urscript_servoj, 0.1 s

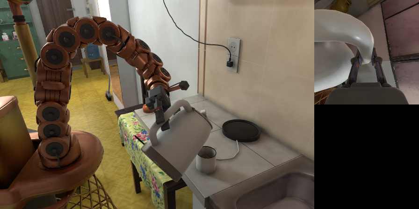R joints -15 6 1 29 110 -30 67, 479 -194 1167, 2 -96 -27, -41 -25 88, 21. Torso joints 591. Camera 462 -745 1489, 1 90 -43, 100 -4 -6
servoj([-0.2639, 0.0987, 0.0095, 0.4978, 1.9187, -0.5260, 1.1752])
rq_move(198)
set_torso([0.591])

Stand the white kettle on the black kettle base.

servoj([-0.2690, 0.0835, 0.0154, 0.4930, 1.9188, -0.5128, 1.1879])
rq_move(255)
